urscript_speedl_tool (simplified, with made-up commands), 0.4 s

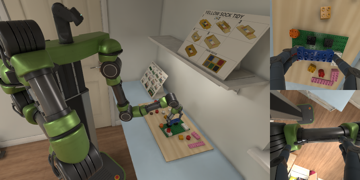R -305 305 380, 0 100 0, 76 0 -65, 126, tips 0 -75 146, 12 74 147, -12 74 147. L 329 824 854, -1 100 -1, 91 1 42, 89, tips 0 54 145, 12 -52 147, -12 -52 146. Base. Camera 1699, 1 54 84, 100 -2 0

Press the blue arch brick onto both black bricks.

right: speedl(in_tool([0.000, 0.000, 0.000, 0.00, 0.00, 0.00]), a=5)
right: rq_move(0)
right: set_thumb([0.000, 0.000, 0.000])
right: set_index([0.000, 0.000, 0.000])
right: set_middle([0.000, 0.000, 0.000])
left: speedl(in_tool([0.037, 0.020, 0.051, 0.02, -0.01, 0.07]), a=5)
left: rq_move(105)
left: set_thumb([0.000, 0.000, 0.000])
left: set_index([0.000, 0.000, 0.000])
left: set_middle([0.000, 0.000, 0.000])
set_base([0.000, 0.000, 0.000])
